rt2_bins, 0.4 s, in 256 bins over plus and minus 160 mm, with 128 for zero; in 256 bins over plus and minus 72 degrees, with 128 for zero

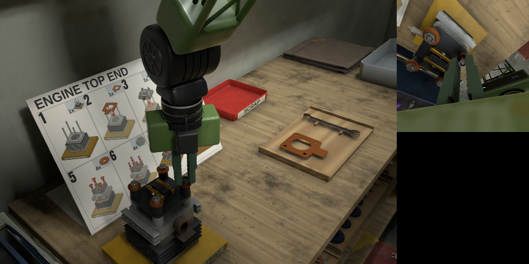R 551 76 172, 0 0 -100, -25 -97 0, 12. Base. Camera 65 285 614, 76 -37 -54, -44 -90 -1

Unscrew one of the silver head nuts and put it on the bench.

0 128 128 128 128 128 190 255 128 128 128
